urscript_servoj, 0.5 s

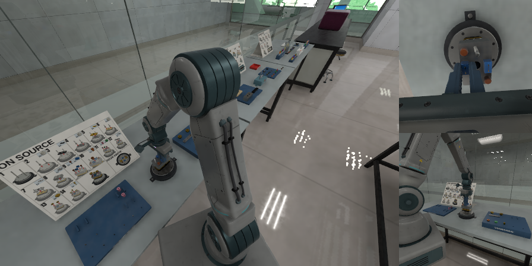R joints -7 19 13 122 -2 40 -99, 442 134 114, -2 5 -100, 87 50 1, 11. Torso joints 534. Base. Camera -2 120 698, 66 -26 -71, -37 -93 0
servoj([-0.1140, 0.3252, 0.2264, 2.1369, -0.0347, 0.6897, -1.7342])
rq_move(230)
set_torso([0.534])
set_base([0.000, 0.000, 0.0000])

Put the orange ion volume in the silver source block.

servoj([-0.1083, 0.3268, 0.2296, 2.1326, -0.0277, 0.6994, -1.7420])
rq_move(195)
set_base([0.000, 0.000, -0.0003])
